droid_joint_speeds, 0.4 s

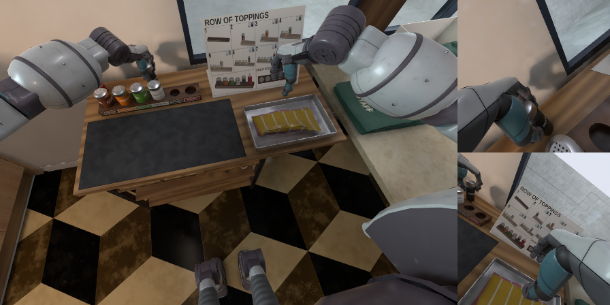R joints 52 62 -33 127 42 -79 48, 627 -299 956, 0 -1 -100, 100 0 0, 63, tips 22 16 154, 34 100 155, 10 100 155. L joints 88 37 -78 76 46 -47 41, 921 187 841, 9 -2 -100, -98 16 -9, 44, tips 22 -26 153, 34 -89 155, 9 -90 154. Torso joints 480. Base. Camera 177 -13 1421, 43 -9 -90, -21 -98 0

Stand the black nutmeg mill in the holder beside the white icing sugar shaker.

[0.00, 0.00, 0.00, 0.00, 0.00, 0.00, 0.00, 0.47, 0.000, 0.000, 0.000, 0.000, 0.000, 0.000, 0.000, 0.000, 0.000, 0.00, 0.00, 0.00, 0.00, 0.00, 0.00, 0.00, 0.69, 0.001, 0.000, 0.000, 0.000, 0.006, 0.000, 0.000, 0.014, 0.000, 0.000, 0.000, 0.000, 0.000]
